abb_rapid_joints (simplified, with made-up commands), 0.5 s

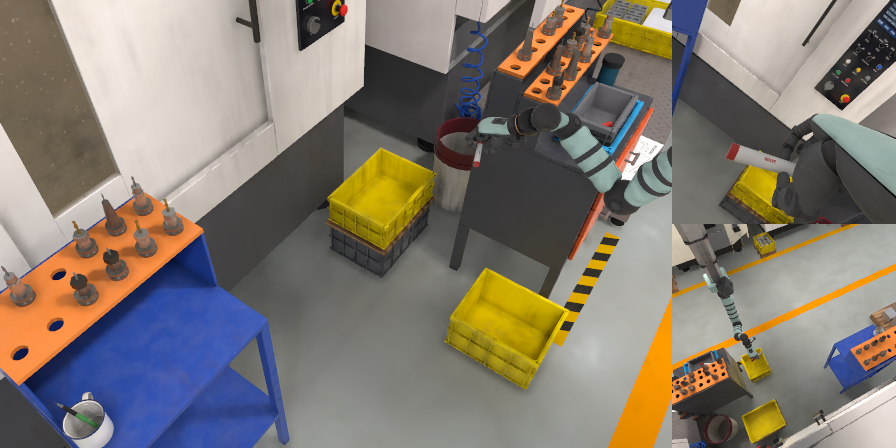R joints 11 16 113 -45 -76 36, 559 2 132, 23 1 -97, 97 3 23, 4, tips 15 32 108, 22 57 109, 5 45 62, -12 43 56, -28 40 51. Torso joints 251. Base. Camera 139 1310 1241, 40 -54 -74, -81 -58 -1
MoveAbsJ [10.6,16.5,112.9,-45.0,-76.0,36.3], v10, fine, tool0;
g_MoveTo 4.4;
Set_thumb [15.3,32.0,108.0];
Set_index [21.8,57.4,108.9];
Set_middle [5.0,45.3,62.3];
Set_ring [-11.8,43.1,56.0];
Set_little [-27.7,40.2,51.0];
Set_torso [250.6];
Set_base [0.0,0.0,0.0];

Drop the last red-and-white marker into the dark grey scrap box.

MoveAbsJ [10.4,16.4,113.0,-44.3,-76.2,35.6], v500, fine, tool0;
g_MoveTo 0.0;
Set_thumb [17.4,41.5,104.3];
Set_index [20.9,49.0,104.5];
Set_middle [5.0,44.5,62.9];
Set_ring [-11.7,42.8,55.9];
Set_little [-27.5,40.2,50.9];
Set_base [-129.3,-11.1,-13.2];
